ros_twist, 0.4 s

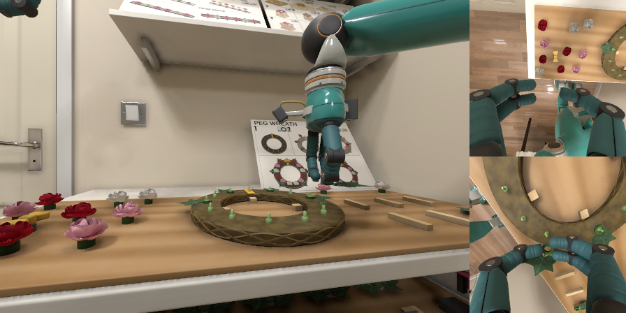R 445 -206 937, -1 1 -100, 92 -40 -1, 9, tips 0 -15 129, 12 10 129, -12 14 131. L 480 284 1178, 0 0 -100, 0 -100 0, 32, tips 0 25 130, 12 -24 131, -12 -24 131. Base. Head -9 0. Camera 184 -15 980, 99 -16 0, -16 -99 0

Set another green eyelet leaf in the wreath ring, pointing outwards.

right_twist: {linear: {x: 0.002, y: 0.012, z: -0.043}, angular: {x: 0.00, y: 0.00, z: -0.01}}
right_gripper: {position: 0.000}
right_thumb: {thumb_x: 0.000, thumb_y: 0.000, thumb_z: 0.000}
right_index: {index_x: 0.000, index_y: 0.000, index_z: 0.000}
right_middle: {middle_x: 0.000, middle_y: 0.000, middle_z: 0.000}
left_twist: {linear: {x: 0.000, y: 0.000, z: 0.000}, angular: {x: 0.00, y: 0.00, z: 0.00}}
left_gripper: {position: 0.032}
left_thumb: {thumb_x: 0.000, thumb_y: 0.000, thumb_z: 0.000}
left_index: {index_x: 0.000, index_y: 0.000, index_z: 0.000}
left_middle: {middle_x: 0.000, middle_y: 0.000, middle_z: 0.000}
cmd_vel: {linear: {x: 0.000, y: 0.000}, angular: {z: 0.000}}
head: {pan: 0.00, tilt: 0.00}
